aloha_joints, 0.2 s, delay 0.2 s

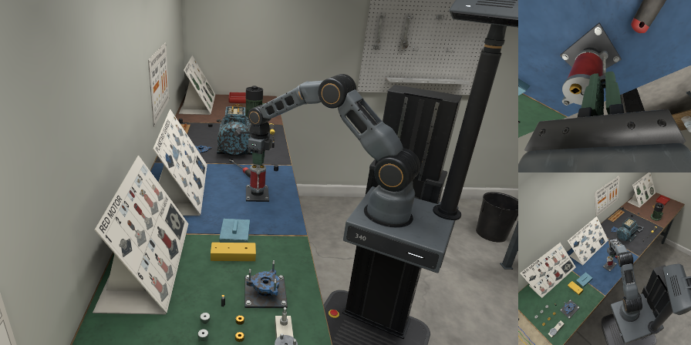R joints 96 42 80 0 57 166, 1 -538 134, 0 0 -100, -99 -15 0, 8. Torso joints 506. Base. Camera 1317 209 840, -78 -44 -45, -51 86 4
[1.679, 0.741, 1.404, -0.005, 0.994, 2.889, 0.08, 0.506, 0.000, 0.000, 0.000]

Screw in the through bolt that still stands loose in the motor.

[1.678, 0.737, 1.408, -0.005, 0.994, 2.911, 0.24, 0.506, 0.000, 0.000, -0.001]
